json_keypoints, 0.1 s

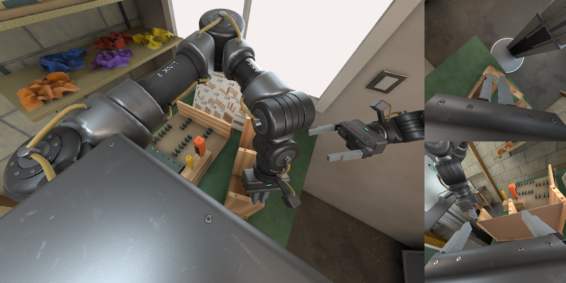R 502 -106 396, -54 77 -34, 84 47 -27, 110. L 273 -21 302, -23 -19 -95, -63 78 0, 13. Base. Head 34 55. Camera 110 40 761, 47 32 -82, 56 -83 0
{"right": {"points": [566.4, -198.0, 437.2, 447.2, -136.0, 413.7, 556.3, -75.4, 378.2]}, "left": {"points": [300.8, 2.4, 415.8, 262.2, -8.0, 301.5, 283.2, -33.7, 301.5]}, "base": [0.0, 0.0, 0.000], "head": [0.591, 0.966]}

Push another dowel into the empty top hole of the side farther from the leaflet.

{"right": {"points": [566.4, -197.7, 437.2, 447.2, -135.7, 413.6, 556.3, -75.2, 378.1]}, "left": {"points": [300.8, 2.5, 415.6, 266.3, -12.9, 301.3, 279.1, -28.6, 301.3]}, "base": [0.1, 0.0, 0.000]}
